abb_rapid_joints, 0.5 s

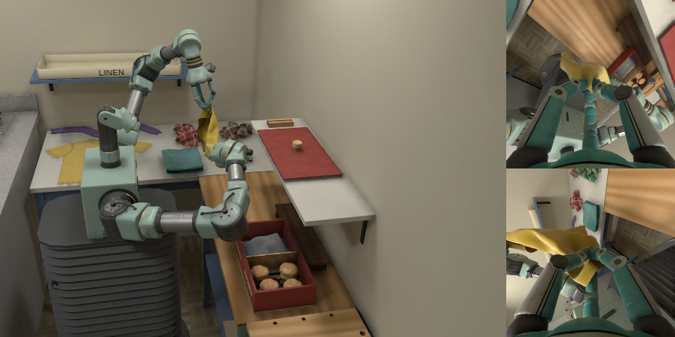R joints 102 32 -75 112 -72 54 0, 402 78 295, -7 87 -49, -47 -46 -75, 0, tips 0 -7 148, 5 2 148, -6 6 149. L joints 156 41 -107 89 -90 128 -10, 379 217 443, 23 -17 -96, 93 -26 27, 2, tips 0 7 147, 8 -6 148, -7 -6 149. Torso joints 209. Base. Camera 127 -1540 1156, 22 85 -49, 97 -22 4
T_ROB_R: MoveAbsJ [101.9,32.5,-74.9,111.9,-72.4,53.8,0.5], vmax, fine, tool0;
T_ROB_R: g_MoveTo 0.0;
T_ROB_R: Set_thumb [0.0,-6.5,147.6];
T_ROB_R: Set_index [4.8,2.3,148.1];
T_ROB_R: Set_middle [-5.9,6.5,148.9];
T_ROB_L: MoveAbsJ [156.3,41.0,-106.7,89.1,-89.7,127.7,-10.0], vmax, fine, tool0;
T_ROB_L: g_MoveTo 2.0;
T_ROB_L: Set_thumb [0.0,7.3,147.1];
T_ROB_L: Set_index [8.1,-6.2,148.2];
T_ROB_L: Set_middle [-7.5,-5.6,148.6];
Set_torso [208.7];
Set_base [0.0,0.0,0.0];

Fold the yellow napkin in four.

T_ROB_R: MoveAbsJ [113.7,31.3,-77.3,108.9,-73.3,64.3,5.4], vmax, fine, tool0;
T_ROB_R: g_MoveTo 34.1;
T_ROB_R: Set_thumb [0.0,17.8,131.6];
T_ROB_R: Set_index [-25.4,-14.6,122.5];
T_ROB_R: Set_middle [24.2,-13.7,122.5];
T_ROB_L: MoveAbsJ [149.9,51.8,-105.0,94.2,-85.5,121.2,-20.1], vmax, fine, tool0;
T_ROB_L: g_MoveTo 18.9;
T_ROB_L: Set_thumb [0.0,-12.3,135.7];
T_ROB_L: Set_index [-17.2,9.8,129.6];
T_ROB_L: Set_middle [17.9,10.1,128.8];
Set_base [0.0,-0.1,0.0];
